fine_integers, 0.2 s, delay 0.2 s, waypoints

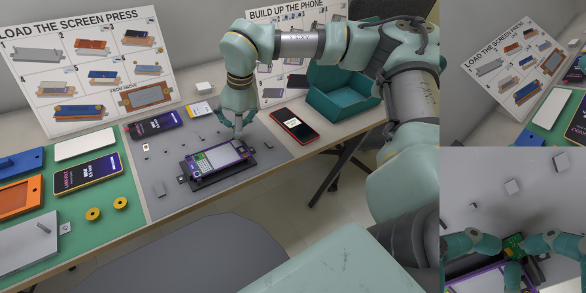R 466 -277 850, 0 0 -100, -83 -56 0, 24, tips 0 -21 132, 18 10 132, -17 9 132. L 503 276 1047, 75 -66 -6, -66 -75 -1, 142, tips 0 82 147, 71 -41 147, -71 -41 147. Base. Head -27 49. Camera 94 -35 1284, 58 -30 -76, -45 -89 0
46572,-27672,85000,27701,-14765,25,2446,0,-2067,13218,1787,1014,13236,-1702,944,13230,50264,27640,104680,18603,-7138,17573,14210,0,8201,14657,7109,-4103,14653,-7108,-4105,14653,0,0,0,-4712,8550

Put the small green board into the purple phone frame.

43193,-25687,85287,27199,-15647,-117,945,0,-1983,13195,1495,904,13125,-1398,839,13029,50326,27696,104628,18605,-7136,17577,14210,0,8201,14657,7109,-4103,14653,-7109,-4105,14652,19,13,4,-4633,8493
